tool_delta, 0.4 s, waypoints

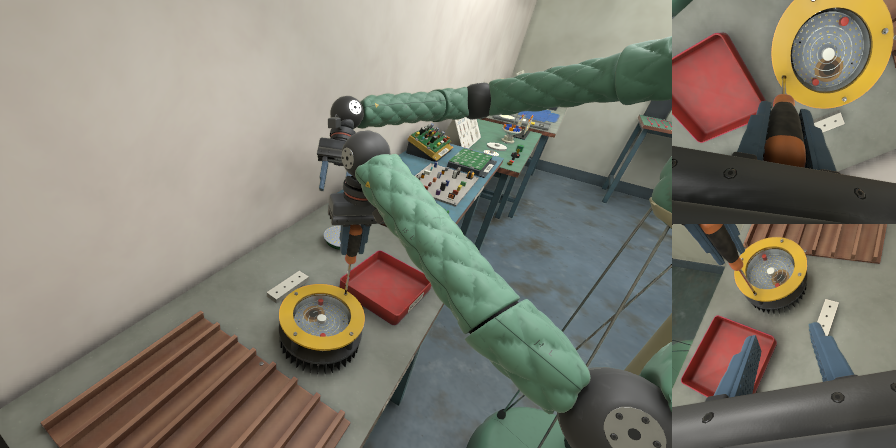R 32 392 792, -10 71 -70, -99 0 13, 50. L 76 437 604, 0 100 0, -98 0 -20, 27. Base. Camera 658, 5 53 84, 100 -9 0

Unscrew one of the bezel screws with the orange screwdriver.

R500501500500500500500 L501499491500500536473 B500500500
